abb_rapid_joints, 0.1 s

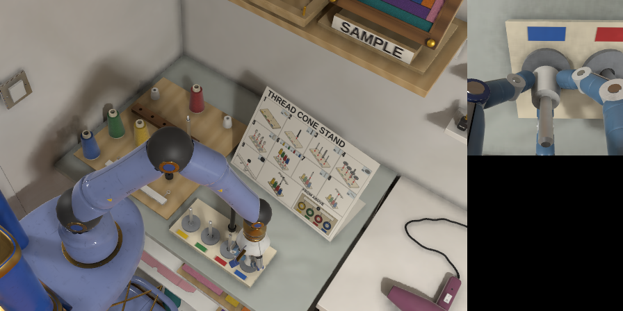R joints 54 37 0 112 -1 31 -113, 317 -347 60, 0 0 -100, 49 87 0, 25, tips 0 -20 146, 18 10 146, -18 10 146. Torso joints 581. Base. Camera -275 -647 1439, 50 32 -80, 59 -81 4
MoveAbsJ [53.7,36.9,0.5,111.8,-0.8,31.1,-113.0], vmax, fine, tool0;
g_MoveTo 24.6;
Set_thumb [0.0,-19.6,146.1];
Set_index [18.2,10.4,145.7];
Set_middle [-17.5,10.3,145.7];
Set_torso [581.3];
Set_base [0.0,0.0,0.0];

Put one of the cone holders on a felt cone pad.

MoveAbsJ [53.7,38.4,0.5,111.8,-1.0,29.4,-112.9], vmax, fine, tool0;
g_MoveTo 10.2;
Set_thumb [0.0,-9.5,141.7];
Set_index [4.9,2.9,139.3];
Set_middle [-5.2,2.9,139.4];
